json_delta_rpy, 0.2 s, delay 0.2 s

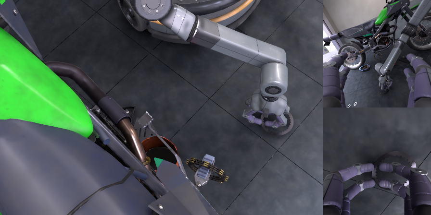R 622 -137 12, 4 -1 -100, 78 62 2, 11, tips 22 -16 155, 22 14 156, -22 13 156, -22 -15 156. L 508 140 497, 21 -97 -7, -91 -17 -37, 151, tips 22 88 176, 22 -88 176, -22 -88 176, -22 88 176. Camera 1009 -704 1488, -39 19 -90, 58 81 -8

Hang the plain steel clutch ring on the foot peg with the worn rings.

{"right": {"position": {"x": 2.1, "y": -13.3, "z": 21.2}, "rotation": {"roll": -0.5, "pitch": -6.3, "yaw": -5.5}, "grip": 0.00}}
